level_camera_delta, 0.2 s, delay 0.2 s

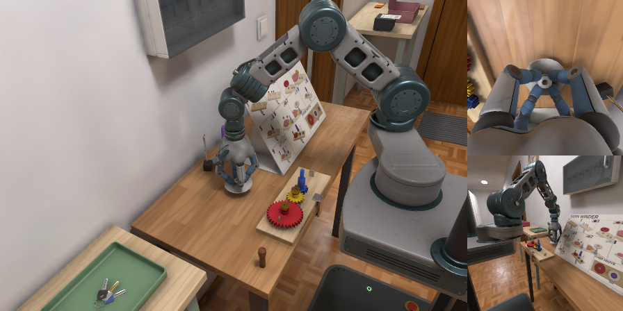R -34 693 810, 0 100 0, -23 0 97, 23, tips 0 -22 157, 22 0 157, 0 20 157, -20 0 156. Base. Camera 1500, -4 60 80, 100 7 0

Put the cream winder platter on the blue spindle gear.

R574438481500500498485t500507497i488500494m500488494r510500495 B500500500
